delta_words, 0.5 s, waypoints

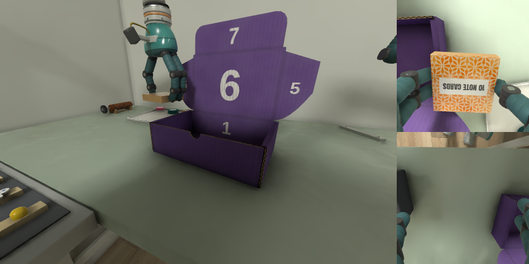R 220 -12 95, -15 98 9, -92 -17 36, 126, tips 0 -75 145, 12 74 147, -12 73 147. L -89 41 399, 0 100 0, -79 0 61, 70, tips 0 45 146, 12 -42 146, -12 -42 146. Base. Head 46 20. Camera 962, 0 34 94, 100 0 0

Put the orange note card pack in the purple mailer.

R right 0t500500500i500500500m500500500 L right 99 down 17 near 73 ccw 5 close 15t500489499i500510499m500510499 B500500500 E499500
